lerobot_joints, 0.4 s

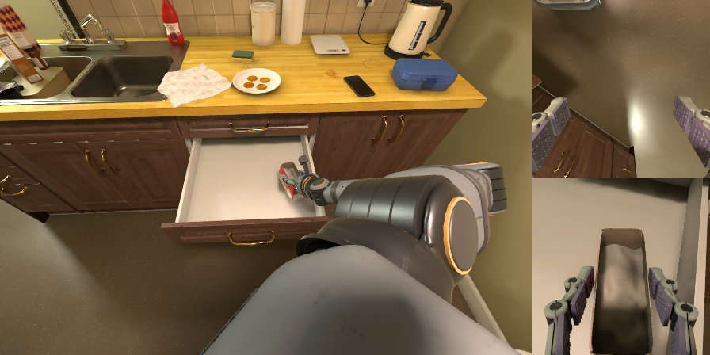R joints -45 60 102 -28 -33 -75, 389 -529 726, 70 -38 -60, -47 -88 0, 60. L joints -1 136 118 132 -69 20, 402 336 1094, 0 0 -100, 0 100 0, 106. Torso joints 681. Camera 103 -57 1409, 41 -46 -79, -74 -67 0
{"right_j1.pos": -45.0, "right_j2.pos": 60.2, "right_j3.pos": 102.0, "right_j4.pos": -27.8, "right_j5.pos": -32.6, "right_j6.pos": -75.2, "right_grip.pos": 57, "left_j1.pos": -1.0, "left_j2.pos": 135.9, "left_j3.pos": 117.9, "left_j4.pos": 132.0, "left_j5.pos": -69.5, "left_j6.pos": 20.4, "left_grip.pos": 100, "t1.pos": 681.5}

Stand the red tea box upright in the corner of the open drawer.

{"right_j1.pos": -42.2, "right_j2.pos": 49.3, "right_j3.pos": 107.3, "right_j4.pos": -24.9, "right_j5.pos": -48.2, "right_j6.pos": -80.6, "right_grip.pos": 56, "left_j1.pos": -0.9, "left_j2.pos": 135.8, "left_j3.pos": 117.9, "left_j4.pos": 131.9, "left_j5.pos": -69.5, "left_j6.pos": 20.4, "left_grip.pos": 100, "t1.pos": 681.5}
